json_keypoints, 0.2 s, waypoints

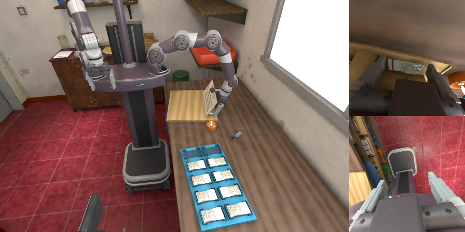R 261 -98 324, 0 0 -100, 0 -100 0, 94. L 139 532 30, -4 -39 -92, 100 -9 0, 94. Base. Camera 1154 197 785, -79 5 -61, 10 99 -4
{"right": {"points": [261.4, -97.3, 443.7, 261.3, -40.5, 323.6, 261.3, -154.5, 323.8]}, "left": {"points": [143.8, 579.4, 139.8, 195.8, 526.8, 29.5, 82.2, 537.3, 29.9]}, "base": [0.0, 0.0, 0.000]}

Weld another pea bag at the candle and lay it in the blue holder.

{"right": {"points": [261.4, -97.4, 443.6, 261.4, -40.6, 323.5, 261.4, -154.6, 323.8]}, "left": {"points": [143.2, 577.9, 135.7, 195.7, 523.7, 26.4, 82.2, 534.0, 26.2]}, "base": [0.1, 0.0, 0.000]}
